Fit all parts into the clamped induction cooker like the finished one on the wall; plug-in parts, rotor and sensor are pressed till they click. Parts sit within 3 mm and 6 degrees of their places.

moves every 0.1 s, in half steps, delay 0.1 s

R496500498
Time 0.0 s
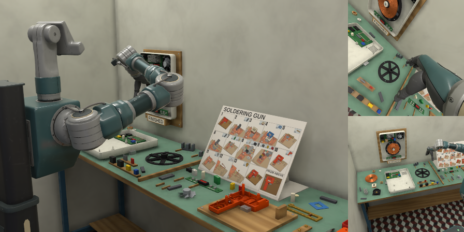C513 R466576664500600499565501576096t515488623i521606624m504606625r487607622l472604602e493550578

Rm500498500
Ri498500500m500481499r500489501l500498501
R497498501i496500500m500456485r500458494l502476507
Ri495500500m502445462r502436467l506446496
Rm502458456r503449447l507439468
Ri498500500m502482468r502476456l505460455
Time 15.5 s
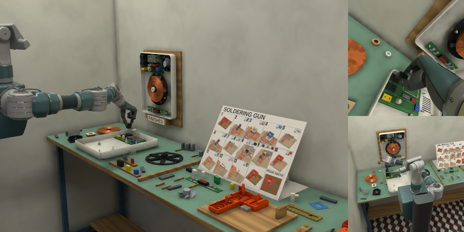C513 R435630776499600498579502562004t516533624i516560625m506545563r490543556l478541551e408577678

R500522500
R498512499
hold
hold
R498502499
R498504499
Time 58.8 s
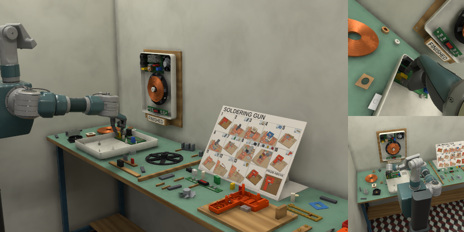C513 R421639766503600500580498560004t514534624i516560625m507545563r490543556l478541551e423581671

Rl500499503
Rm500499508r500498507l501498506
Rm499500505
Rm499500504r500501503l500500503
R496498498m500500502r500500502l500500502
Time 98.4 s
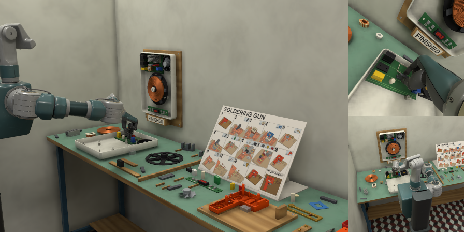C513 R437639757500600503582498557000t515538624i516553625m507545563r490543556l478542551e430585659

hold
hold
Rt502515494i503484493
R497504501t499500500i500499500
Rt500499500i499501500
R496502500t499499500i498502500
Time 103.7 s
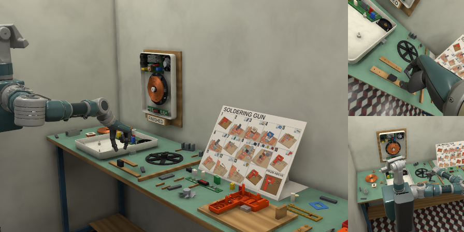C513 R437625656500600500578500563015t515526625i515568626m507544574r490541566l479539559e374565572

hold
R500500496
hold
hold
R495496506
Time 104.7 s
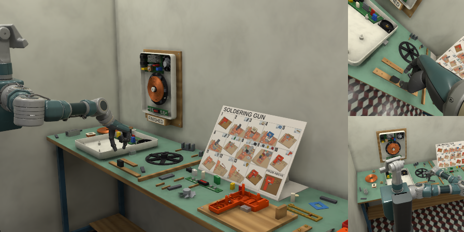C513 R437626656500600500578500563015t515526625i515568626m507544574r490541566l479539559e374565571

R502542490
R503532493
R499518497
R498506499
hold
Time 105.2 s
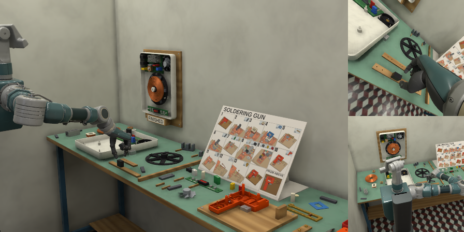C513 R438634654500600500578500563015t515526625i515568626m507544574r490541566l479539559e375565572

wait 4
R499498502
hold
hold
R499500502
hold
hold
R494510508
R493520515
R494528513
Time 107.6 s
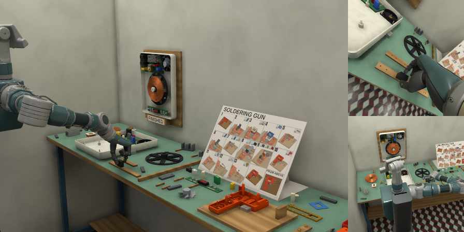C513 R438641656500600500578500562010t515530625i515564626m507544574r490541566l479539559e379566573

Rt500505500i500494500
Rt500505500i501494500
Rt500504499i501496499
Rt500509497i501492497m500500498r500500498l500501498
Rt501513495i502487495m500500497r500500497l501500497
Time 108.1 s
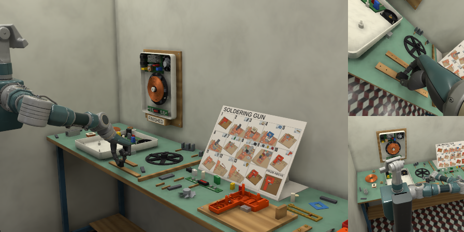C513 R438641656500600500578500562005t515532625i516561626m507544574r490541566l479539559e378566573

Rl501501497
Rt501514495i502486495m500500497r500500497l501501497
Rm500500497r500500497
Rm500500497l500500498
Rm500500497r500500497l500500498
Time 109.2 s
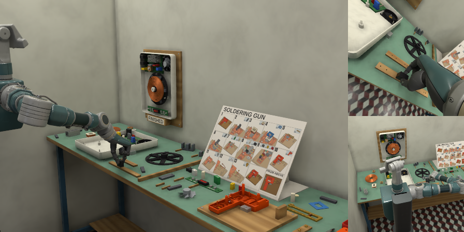C513 R438640656500600500578500563004t515533624i516560626m507545564r490541557l479541552e378566573

R498436505m500501499r500501499
R496424529
R493428554
R492450582
R492476602
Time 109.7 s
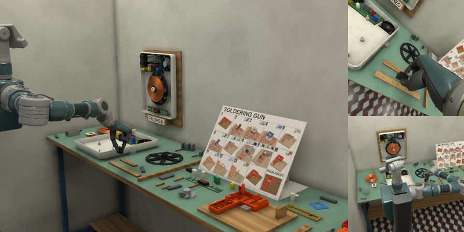C513 R437624663500600500578500562004t515533624i516560626m507545563r490542556l478541551e383567576

R490492610
R490498610
R490500610
R488498609e578514585
R488498609
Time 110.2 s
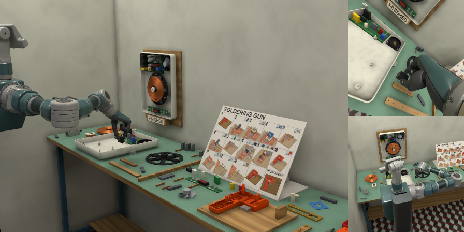C513 R435622692500600500578500563004t515533624i516560626m507545563r490542556l478541551e405573596

R488496609
R488500609
R488498609
R488498609
R488498609
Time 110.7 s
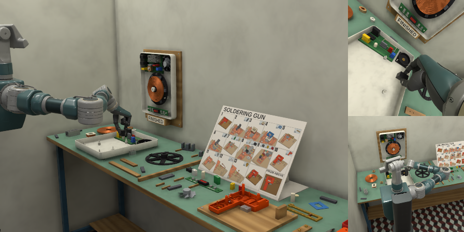C513 R432622720500600499578500562004t515533624i516560626m507545563r490542556l478541551e419576624

R489498607
R489498607
R489498607
R489498607
R489500607
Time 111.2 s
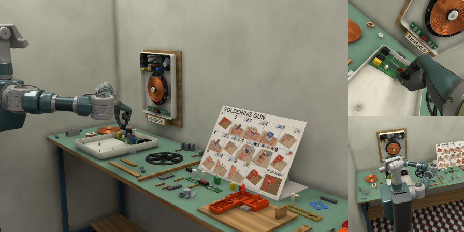C513 R430622748500600499578500563004t515533624i516560626m507545563r490542556l478541551e422577653

R488504604
R490518590503500499500
R493532569
R494538537
R496534514
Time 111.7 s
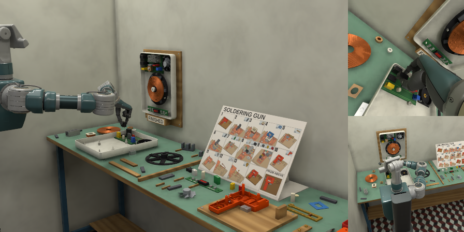C513 R428627771500600500578500563004t515533624i516560626m507545563r490542556l478541551e418580673

R497518501
R496506498
hold
hold
hold
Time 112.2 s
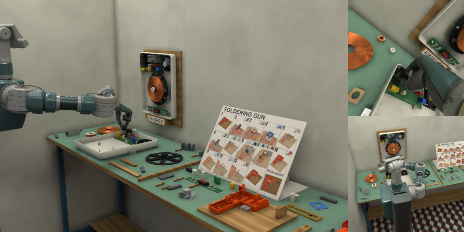C513 R428631772500600500578499562004t515533624i516560626m507545563r490542556l478541551e418581673

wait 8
R495508496501500498500
R494518493502500496500
R494520493
R496514498
R497508501
hold
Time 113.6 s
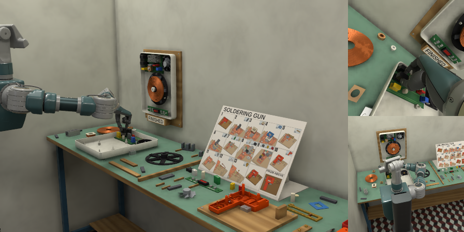C513 R428635771502600501578498562004t515533624i516560626m507545563r490542556l478541551e418583671

hold
hold
R498502499
R498504499
R498506499
R497506501
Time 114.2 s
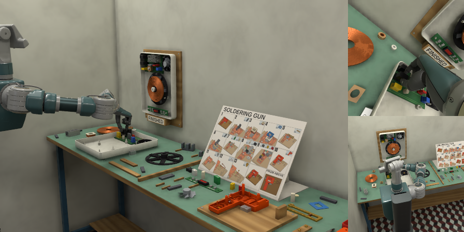C513 R428636771502600501578498562004t515533624i516560626m507545563r490542556l478541551e418584671

hold
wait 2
R496508498t503522493i504479492m500499500r500501500
R496514498t504530487i506471486
R496518498t504531486i506470485
R496520498t503530487i505469485
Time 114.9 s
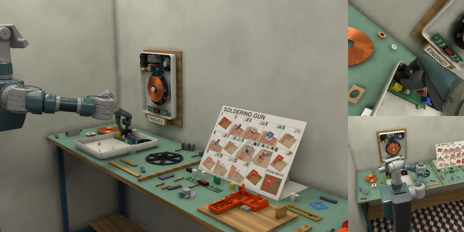C513 R428636771502600502578497562003t516534624i516560625m507545563r490543557l478541551e418584671

Rr500500499
R497518497
hold
hold
R495522498
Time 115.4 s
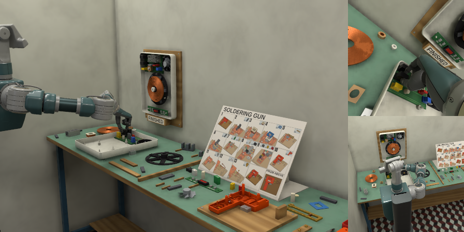C513 R428637771502600502578497562003t515535624i516560625m507545563r490543556l478541551e418585671

R495528498
R495532498
R495536498
R490532502
R489532504
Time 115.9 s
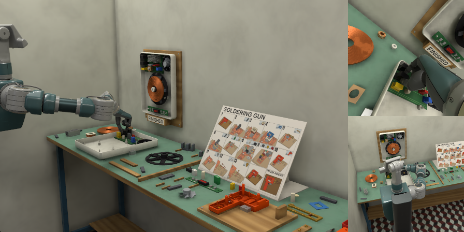C513 R428638771503600503578496562002t515535624i516560625m507545563r490543556l478541551e418585671

R492526503
R496520500
R498512499
R499506497
R499504497
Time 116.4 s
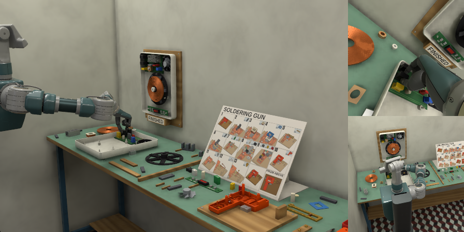C513 R428638771502600502578497562003t515534624i516560625m507545563r490543556l478541551e418585672

hold
hold
R496502498
R496498498
R497496501
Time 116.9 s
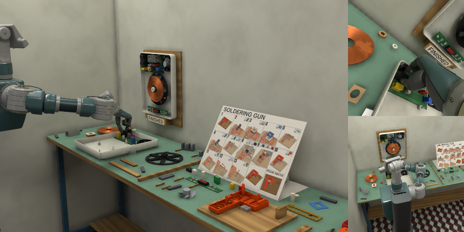C513 R428638771502600501578498562003t515534624i516560626m507545563r490543556l478541551e418585672

R497494501
R496492498
hold
hold
Rt502523491i504476490
Rt500508498i501491498
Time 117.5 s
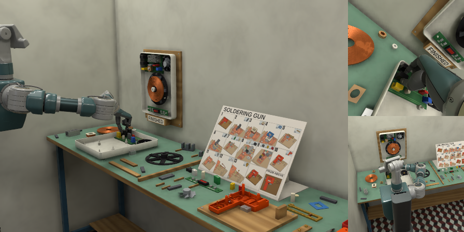C513 R428637771502600501578498563003t516534624i516560626m507545563r490543556l478541551e418584671

Rt500499500i499500500
Rt499499500i499501500
R497496501t499498500i499501499
Rt500498500i500501499
Rt500495500i499503499m500500502r500499501l500499501
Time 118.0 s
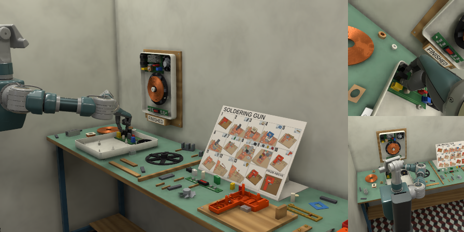C513 R428636771502600501578498562007t516532625i516563626m507545563r490543556l478541551e418584671

Rt500496500m500498504r500497503l501498503
Rm500499507r500498506l500498505
Rm499500504r500499504
Rt499498500m499500503r500500503
Rm500500502r500500502l501500502
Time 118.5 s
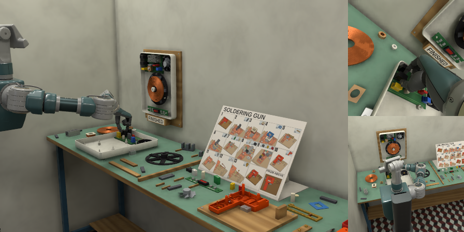C513 R428637771502600501578498562008t515530624i516564625m506543569r490540562l478539556e418584671

Rt499497500m500500502r500500502
Ri499503501m500500502r500500502l501500502
Rm500500502r500500502l500500502
Rm500500502r500500502
Rt499496501m500500502r500500502l500500502
Ri499504500
Rm500501502
R498498499
R498486499t500495501
R501474503
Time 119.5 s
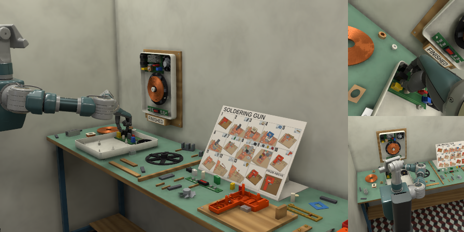C513 R427636771502600501578498563009t515530624i515564625m507544574r490540566l479539560e418584671

R513468515t500497501i499503501
R525474527499500502500t500502500i500499500
R527484528
R521492521499500502500i500497499
R510496511
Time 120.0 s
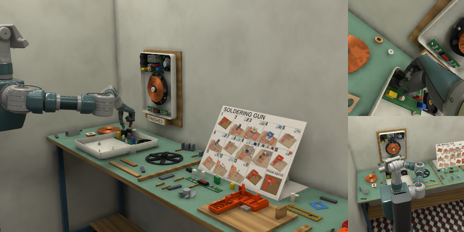C513 R433631775501600500578499562013t515527625i515566625m507544575r490540566l479539560e417581676

Ri500499500
hold
hold
Rt504502500i500504501m500500501
Rt528515497i499523500m499502517r500499505l500500501
Rt547533484i501551492m497527544r498509535l499500514
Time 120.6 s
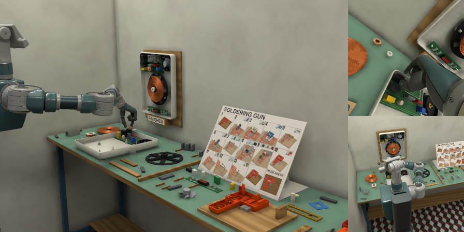C513 R434631776500600501578500563012t523531625i515572626m506543579r490540567l479539560e417581677

Rt546550468i509566476m496579544r493551554l493522540
Rt521557457i508551474m499605509r493595532l482565536
Rt496546463i509526482r494595496l481580510
Rt487526479i505509492l486561486
Rt491508495i503499501m501507493l497525485
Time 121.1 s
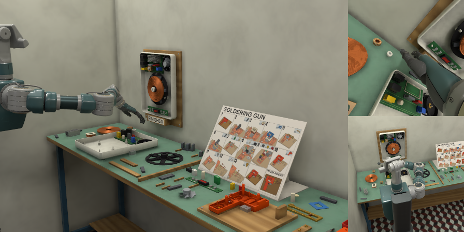C513 R434631776500600501578500563030t561600576i525640601m504650606r482640603l460615592e417581677

Rt497494506i495478518m499479514r500496503l500505496
Rt494479512i491444528m499431519r502451521l502485511
Rt483465511i493420521m501401487r506409502l510442513
Rt471456501i497431507m503419458r507410463l517422484
Rt472463493m503461456r505447451l515439463
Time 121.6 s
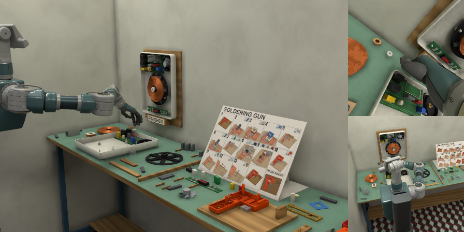C513 R434631776500600501578500562000t542569588i517564628m505552601r488554604l467563600e417581676

Rt482477494l510476461
Ri500495498m500498493l504497481
Rt495497497i500498499m500500495r500500494l501500493
R497502501t497498498i500498500m500500496r500500495l500500497
R497510501
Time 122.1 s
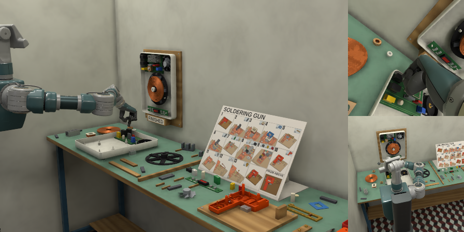C513 R434631776500600501578499562000t522545581i517549625m506543575r490540568l478539560e417581677

R496516500i500498500m500500499
R496518500t499499500i500499500
R497520501
R497524501
R496530498
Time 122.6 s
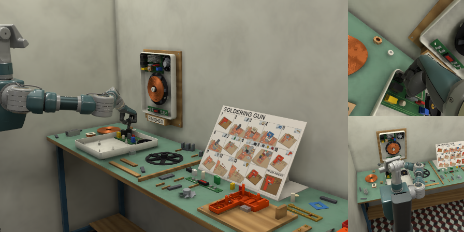C513 R434634777501600501578498562000t521544581i518545624m506543575r490540566l478539560e417582677

R495538498
R495542498i500503501
Ri500503501
Ri499506502
Ri498508503
Ri498509503
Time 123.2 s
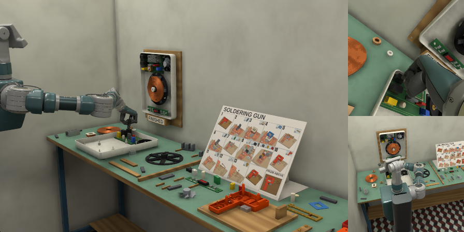C513 R435634777501600503578497562000t521543581i518543623m506543575r490540566l478539560e416583677

R491530496
R491512496
R484498491i498508503
R471490481i499508502
R464486473i499506502
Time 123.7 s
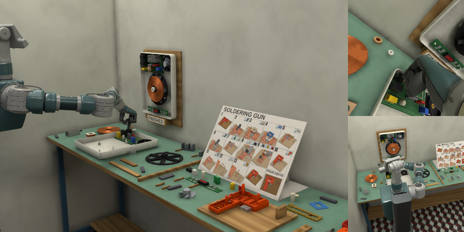C513 R432634775500600501578499563000t521544581i517550625m506543575r490540566l478539560e417582675

R466488474i500501500
R475500482i500499500
R486512492i500498499
R494522499i500499500
R497526501
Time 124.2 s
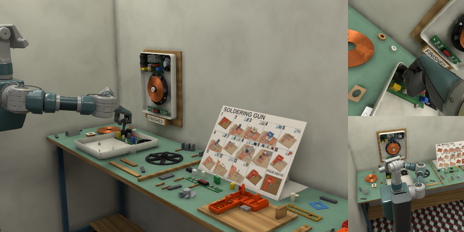C513 R427634771501600501578499562000t521544581i517547624m506543575r490540566l478539560e418582672

R496532500i500502501
R494540499i500502501
R494542499
R493542497i499505502
hold
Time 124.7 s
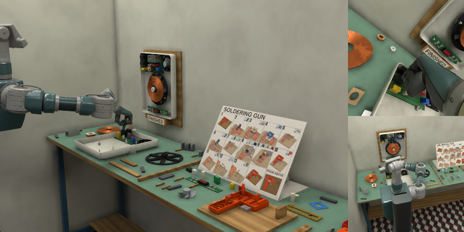C513 R428634772501600503578497562000t521543581i518543623m506543575r490540566l478539560e418583672

hold
R491522496
R489504495i499507502
R480494487i499507502
R468486479i499507502
R463486475i499507502
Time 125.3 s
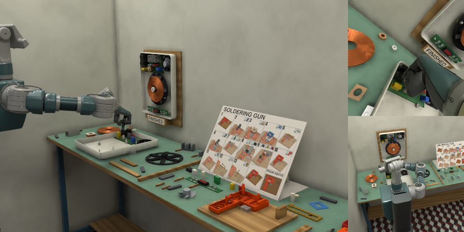C513 R425633769500600501578500563000t521544581i517547624m506543575r490540566l478539560e419582671

R470494478i499503501
R483512488i500499500
R493528497
R498532499
R497530501
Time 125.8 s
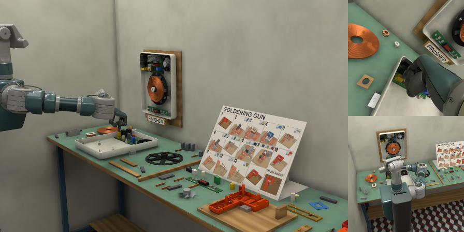C513 R421635766501600501578499562000t521544581i517546624m506543575r490540566l478539560e419583668

R496536498
R495542498i499503501
R493544497
Ri499506502
hold
Ri499508503
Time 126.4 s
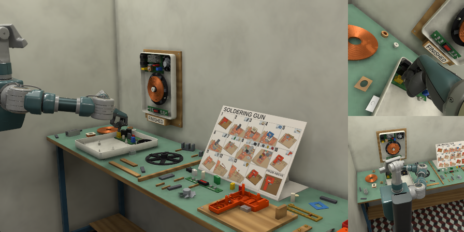C513 R422636767502600503578497562000t521544581i518543623m506543575r490540566l478539560e419584668

R489540495i499507503
R490526493i499508503
R493508492i498509503
R499488487i498509503
R506470481i498510503
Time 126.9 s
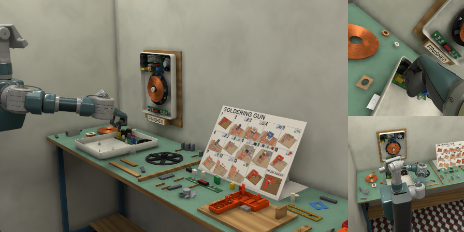C513 R422635766500600501578500563000t521544581i517549625m506543575r490540566l478539560e419583668

R511462481i499506502
R507468485i500497499
R501484492i501494498
hold
hold
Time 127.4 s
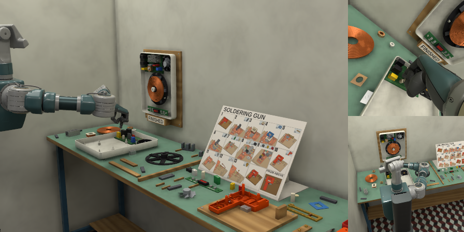C513 R424629763500600501578499562000t521544581i517548624m506543575r490540566l478539560e420580664

Ri500498499
Ri500498499
Ri500498499
R497500501
Ri500499500
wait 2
Rt500501502i500503501
Rt499499517i499518504m499501511
Rt497481538i501539505m499512533
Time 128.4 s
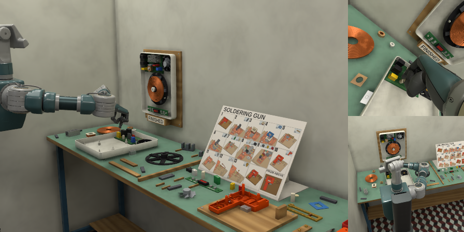C513 R424629763500600501578499562000t521544585i517551625m506543577r490540566l478539560e420580665

Rt495458541i502550501m499542547l501500500
Rt496447525i505542496m501556537
Rt498462506i504524495m501545518
Rt499480497i504510497m501528502
hold
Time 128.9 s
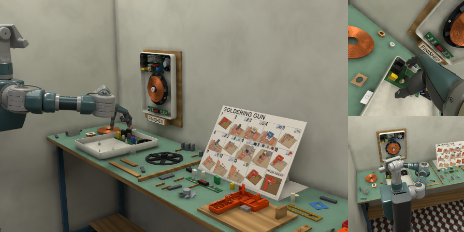C513 R424629763500600501578500562096t516491624i522605624m506600626r490540566l478539560e420580665

Rm500506499
Rt500499500
R495498502t500507502i500493502m500496501
R481492507500498500500m500494501
R463488514501498503500i500493501
R436488526503496503500m500496500
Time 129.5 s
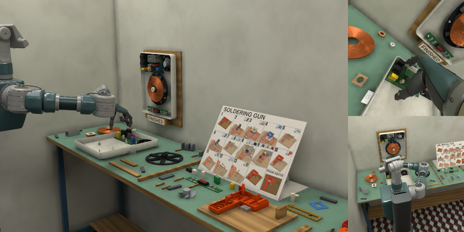C513 R422628764500600501578500563092t515494624i523600626m506602626r490540566l478539560e420579666

R414494536505494504500t500511502i500496501m500496500r500501499l501501499
R402498542506494505500t500501500i501501500m500499500r500501500l501500500
R401500541506494505500t500508501i500496501m500497500r500500499
R402500542506494505500t501518501i500490501m500491500r500500497l500500498e478520554
R402500542506494507500t500496499i500501499m500500499r500499500l500500501
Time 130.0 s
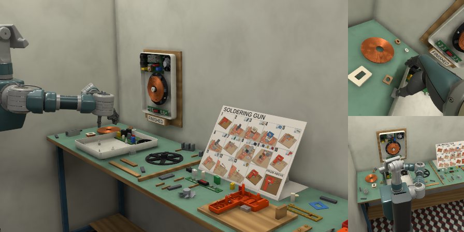C513 R399627773496600505575500567080t515501626i524595626m506597626r490540566l479539559e416582679

R401500541506496507500r500500501l500500501
R403500540506496505500
R401500539506494505500m500502500
R403500540506494505500i500501500
R402502542506494505500
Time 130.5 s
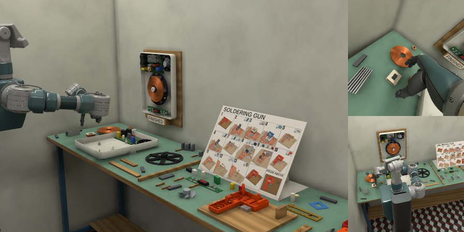C513 R374627784490599510571500570087t515496625i524598625m506598625r490540566l479539560e408584694

R405506541506494505500
R416516535505494504500
R433528527505496504500e466528533
R463534514e477530516
R487532505
